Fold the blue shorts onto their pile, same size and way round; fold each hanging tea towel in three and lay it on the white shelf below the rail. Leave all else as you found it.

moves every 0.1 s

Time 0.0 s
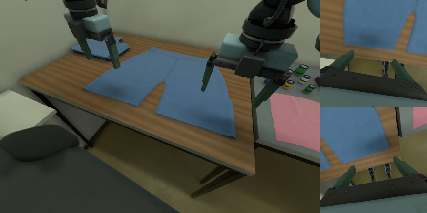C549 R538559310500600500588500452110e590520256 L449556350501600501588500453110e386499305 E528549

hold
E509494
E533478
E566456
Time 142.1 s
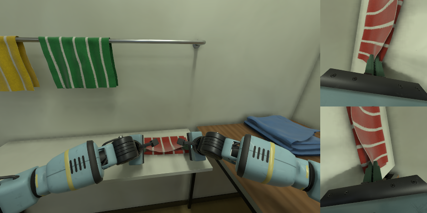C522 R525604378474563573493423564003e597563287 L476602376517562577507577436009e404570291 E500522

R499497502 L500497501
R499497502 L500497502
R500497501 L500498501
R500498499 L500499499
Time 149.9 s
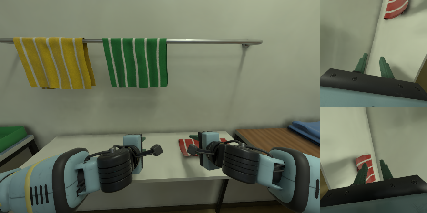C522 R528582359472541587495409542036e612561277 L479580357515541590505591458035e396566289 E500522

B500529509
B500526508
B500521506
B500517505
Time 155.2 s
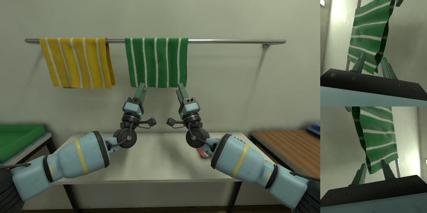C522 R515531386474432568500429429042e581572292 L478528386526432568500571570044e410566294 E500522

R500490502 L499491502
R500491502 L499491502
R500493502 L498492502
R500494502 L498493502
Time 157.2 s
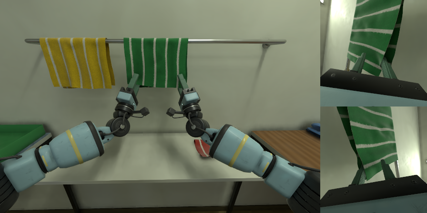C522 R515523390474432568500429429042e579568293 L471520390526432569500571570044e407562294 E500522

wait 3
L500501501
L500503502
L500505502
L501506503
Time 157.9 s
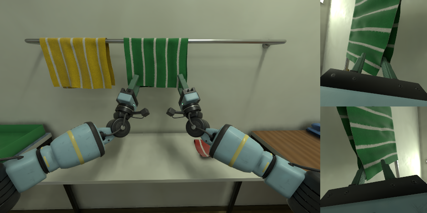C522 R515523390474432568500429429042e579568293 L471521391526432569500571570044e408562294 E500522

L501506503
L500504503
L500500502
L500497501
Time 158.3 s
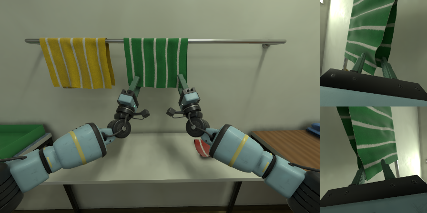C522 R515523390474432568500429429042e579568293 L472523392526432568500571570044e409562294 E500522

L499494501
L498493501e499493501
L498494501
L499496500
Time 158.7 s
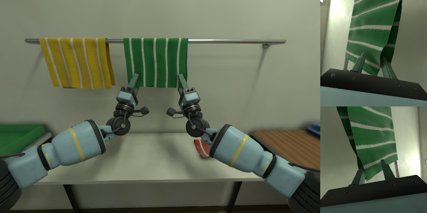C522 R515523390474432568500429429042e579568293 L471520393526432568500571571044e409560295 E500522

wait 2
L500500500
hold
R500500500500500500494 L500500500500500501491
R500500501 L500501501
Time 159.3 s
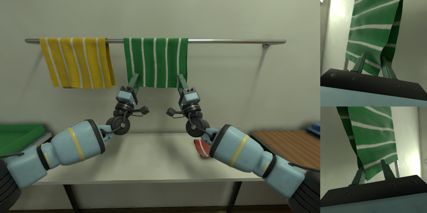C522 R515523390474432568500429429039e579568293 L471520393526432569500571570036e409560294 E500522

R500501502500500500488 L500501501500500500491
R500503503 L500502502
R500504504500500500492 L499503503500500500490
R499505505 L499504503
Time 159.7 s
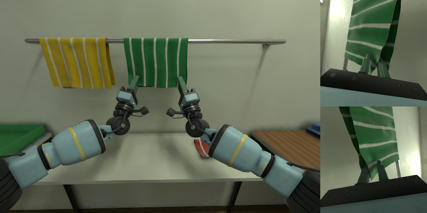C522 R515524391474432568500429429021e578568294 L471520393526432569500571570021e409560295 E500522

R499505505500500500490 L500504503500500500491
R500505505 L500504504500500500491
R501504504500500500495 L499503503500500500497
R500503503 L499502502
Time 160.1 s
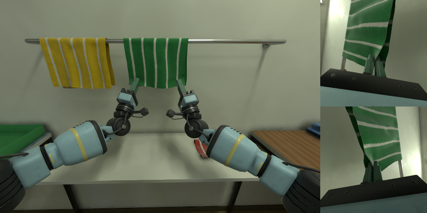C522 R515526393474432568500429429003e576568294 L470522395526432568500571570007e411561295 E500522

R500502502500500500504 L499502502
L500501501500500500504
hold
R500500500500500500495 L500500500500500500495
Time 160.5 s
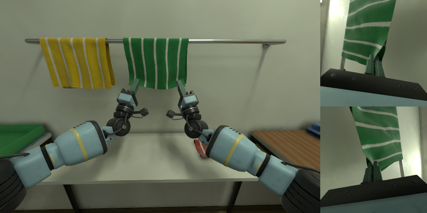C522 R515527393474432568500429429002e576568294 L470523395526432568500571570002e411561295 E500522

L500500500
hold
hold
hold
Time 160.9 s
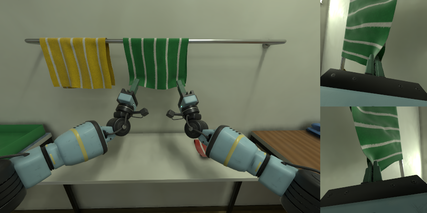C522 R515527393474432568500429429002e576568294 L470523395526432568500571570002e411561295 E500522

hold
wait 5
R500499498 L500499497
R500498495499500500500 L500498494499500499500
R500497490497501501500 L499497490498499499500
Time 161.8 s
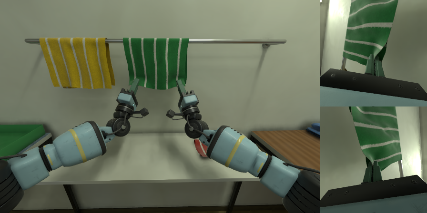C522 R515526392474433569500428430002e577568294 L470522394525433569500572570002e410561295 E500522

R501495486496501501500e514503496 L499496486497499500500
R500494483496501501500 L499495482496499499500
R501492480496501501500 L499494479495499499500
R500492478495501501500 L499494477494499499500e481497493
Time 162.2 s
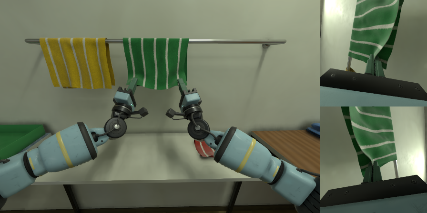C522 R516524385477436574500424435002e583570291 L470521387524437574500576565002e402562292 E500522

R501491477494501500500 L499492476494499499500
R501491478494500500500 L500492477494500500500
R500492478494500501500 L500493478494500500500
R499490478493500501500 L500492478493500500500
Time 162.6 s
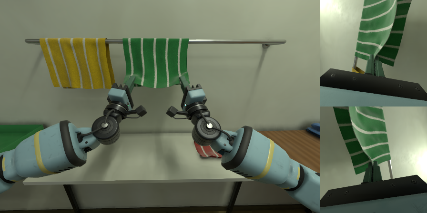C522 R516520374478445580500418443002e590570289 L470517375523445580500582557002e395560289 E500522

R500490477492500500500 L499490477492500499500
R500489475491500500500 L500488475491500499500e486481494
R500488474490500500500e513479498 L500488474490500500500
R500487473489500500500 L500487473489500501500
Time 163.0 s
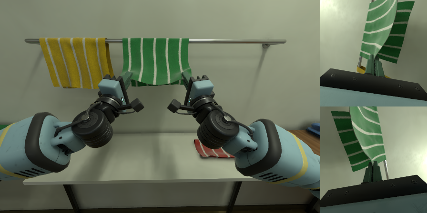C522 R516515363478456587500411455002e596563288 L469512364523457587500590545002e388553286 E500522

R499487472488500500500 L500487473488500500500
R499488473488500500500 L500488474488500500500
R500488475488500500500 L500488475488500500500
R500489477489500500500 L500488477489500500500
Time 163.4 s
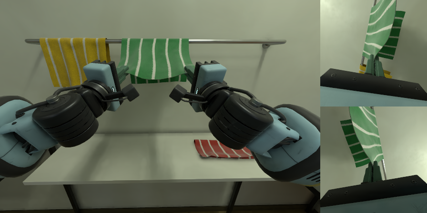C522 R516509351478473594500404472002e598554288 L469507352523472593500596528002e385543283 E500522

R500490479489499500500e502476499 L501490479489500500500
R500491481490499500500 L500491482490500500500
R500492482491500500500 L500492483490500500500
R499493484491500500500 L500492484490500500500e499480495
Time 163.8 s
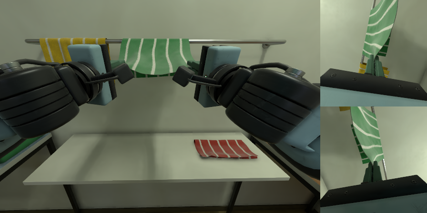C522 R516506343477486596500401486002e599545287 L470503344523487596501599513002e384535282 E500522

R499492483490500500500 L500492484491500501500
R500492482490500500500 L500492483491499501500
R500492483490500500500 L500493483490500500500
R500493484491500500500 L501492484490500500500
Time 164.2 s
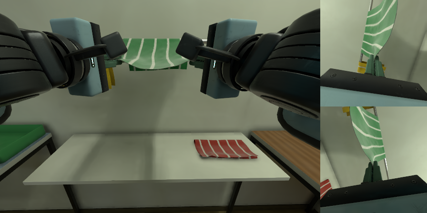C522 R516502335477501597500400501002e597538288 L469500336523501597500600499002e385527280 E500522

R500493485491500500500 L500492485491500500500
R500493486491500500500 L500494486491500500500
R499494487492500500500 L500494487492500500500
R500495489493500500500 L500494489493499500500
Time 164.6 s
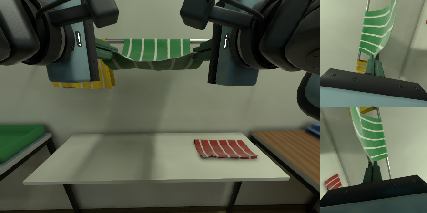C522 R516499329477513597500401513002e594532288 L470497330523513596500599487002e386522279 E500522

R500495490493500500500 L500495490493500500500
R500495491494500500500 L500496491494500500500
R500497492495500500500 L499497493496500500500
R500498495497500500500 L500498495497500500500
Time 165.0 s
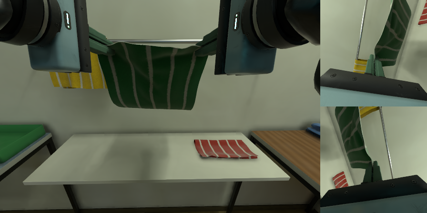C522 R516498326477521595500402522002e592527287 L470495327523521595500598479002e388518278 E500522

R500499498 L500499497
R500499499499500500500 L500499499
hold
hold
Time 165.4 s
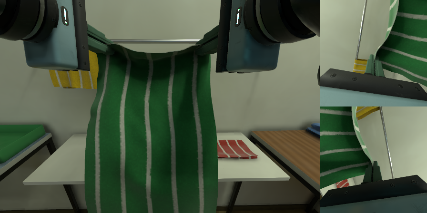C522 R516497325477522595500403523002e591527287 L470495326523521595500598478002e388517278 E500522

hold
hold
hold
hold
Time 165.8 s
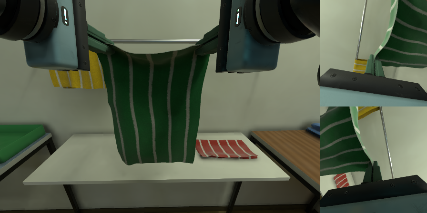C522 R516497325477522595500403523002e591527287 L470495326523521595500598478002e388517278 E500522

hold
hold
hold
hold
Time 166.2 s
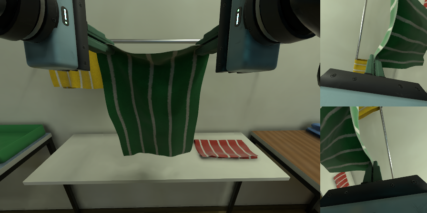C522 R516497325477522595500403523002e591527287 L470495326523521595500598478002e388517278 E500522

hold
hold
hold
R500501502 L500500502499500500500
